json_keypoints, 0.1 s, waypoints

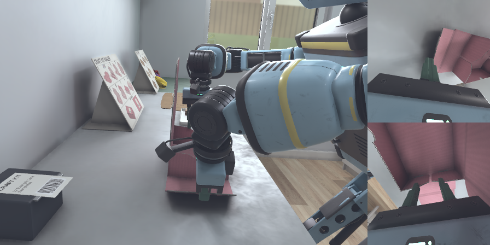R 497 -135 80, -3 0 -100, 100 -3 -3, 48. L 505 259 46, -1 -39 -92, -2 -92 39, 0. Base. Camera 573 792 343, -3 -96 -27, -100 1 6
{"right": {"points": [500.1, -134.9, 199.8, 462.5, -134.1, 80.8, 530.7, -136.2, 78.8]}, "left": {"points": [506.7, 305.7, 156.1, 504.9, 249.3, 49.7, 505.2, 267.7, 41.9]}, "base": [0.0, 0.0, 0.000]}

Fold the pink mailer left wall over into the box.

{"right": {"points": [500.1, -136.8, 189.9, 461.6, -135.7, 71.1, 530.9, -137.8, 68.9]}, "left": {"points": [506.4, 286.5, 163.1, 504.5, 230.0, 56.8, 504.8, 248.4, 48.9]}, "base": [-0.1, 0.2, 0.000]}
